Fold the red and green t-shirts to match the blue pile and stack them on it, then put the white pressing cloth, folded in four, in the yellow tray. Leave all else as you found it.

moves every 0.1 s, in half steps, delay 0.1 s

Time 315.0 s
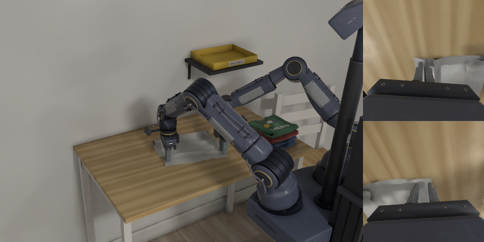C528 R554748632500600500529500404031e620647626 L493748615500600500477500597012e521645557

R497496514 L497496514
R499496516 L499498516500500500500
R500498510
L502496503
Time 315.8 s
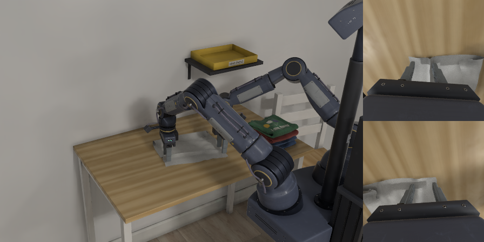C528 R553747636500600499529499404047e620648627 L492747618500600500477500597046e521646559

R501512497 L502510499500496500504
R502514496 L500514500500494500500
R502514496501498502500 L500512500500494500500
L502506499
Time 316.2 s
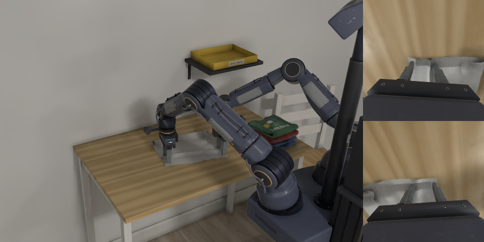C528 R553750635500600500530500404047e619649627 L492750619500600500474500597050e521647560

L502502499
hold
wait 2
R502502499 L502500499
R502504499 L502502499
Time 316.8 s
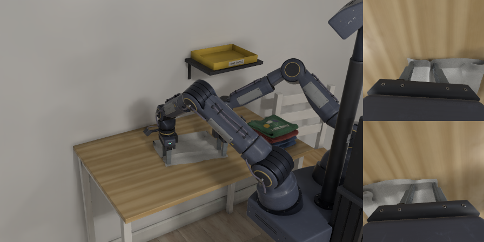C528 R553750635500600500530500405047e619650627 L491751618500600500473500596050e520648560

R502504499 L503504501
R503502501 L504504499
R503504501 L503504498
L502506499
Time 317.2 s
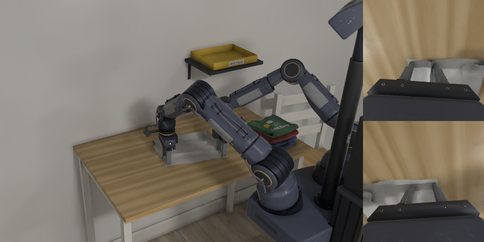C528 R552751635500600500530500405047e618650627 L491751619500600500473500596050e520648560

L502506499500500500500
hold
hold
R503504501502500499496 L502506499500500500496
hold
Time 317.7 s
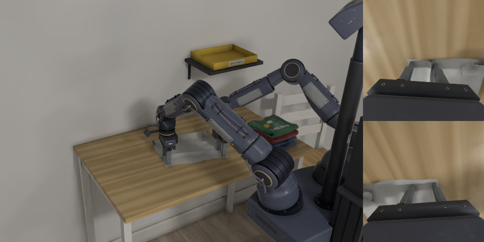C528 R553751635500600500530500405047e618650627 L491751618500600500473500596050e520648561

hold
L502504499
hold
hold
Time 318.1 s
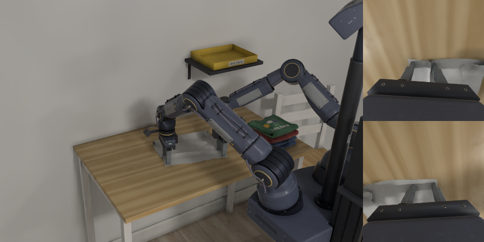C528 R553751635500600500530500405043e618650627 L491751619500600500473500596046e520648561

R502504499500500500496 L503504498500500500497
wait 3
L503506498
hold
L503504498
hold
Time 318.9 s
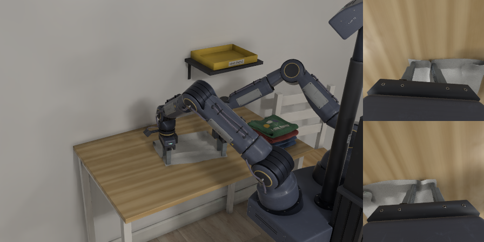C528 R552751635500600500530500405039e618650627 L491751619500600500473500596043e520648561

hold
L503506498
hold
hold
L503504498
hold
hold
L503506498
hold
hold
L503504498
hold
hold
L503506498
hold
hold
L503504498
hold
L503506498
hold
hold
L503504498
hold
L503506498
hold
hold
L503504498
hold
L503506498
hold
hold
L503504498
hold
L503506498
hold
hold
L503504498
hold
L503506498
hold
hold
L503504498
R504504499500500500497 L503504498500500500496
L503506498
L503506498500500500496
hold
L503504498
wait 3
L502506499
hold
R502506499
hold
L503504498
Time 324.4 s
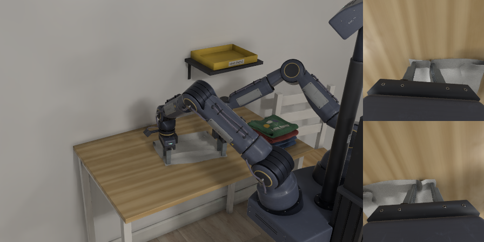C528 R552751635500600500530500405036e618650627 L491751618500600500473500596039e520648561

R503504501
hold
L503506501
hold
hold
L503504498
hold
hold
L503506498
hold
hold
hold
L502504499
hold
hold
L503506498
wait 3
R503506498 L502504499
hold
R502504499
L503506498
hold
hold
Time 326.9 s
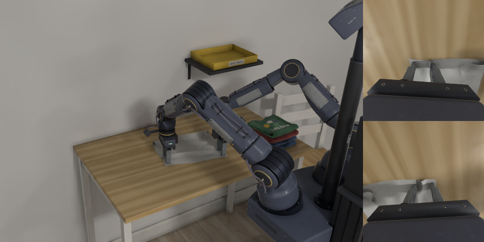C528 R552751635500600500530500405036e618650627 L491751619500600500473500596039e520648560

hold
L503504498
hold
hold
L502506499
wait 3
L503504498
hold
hold
L503506498
R503504498501500502497 L503506498500500500496
hold
hold
